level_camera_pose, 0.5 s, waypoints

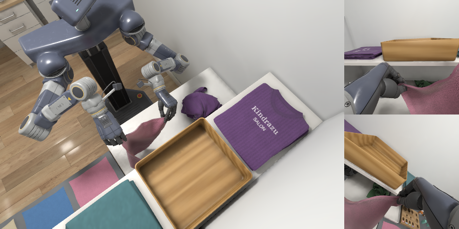R -199 796 219, 13 97 -20, 54 -24 -81, 0, tips 16 45 125, 22 55 127, 4 49 127, -12 47 122, -28 49 109. L -35 922 344, -9 74 -67, -81 33 48, 0, tips 16 -40 125, 21 -52 126, 4 -47 125, -13 -47 122, -28 -49 110. Base. Camera 1286, 0 93 37, 100 0 0
R450699305513597480554476419000t500500500i500500500m500500500r500500500l500500500 L491731336491574433419533548000t500500500i500500500m500500500r500500500l500500500 B500500500

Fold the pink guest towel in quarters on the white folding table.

R451697304517596479560473425000t506547471i496468484m501485491 L496721338494582443431538562000t506456471i497529485m501512493r500499500
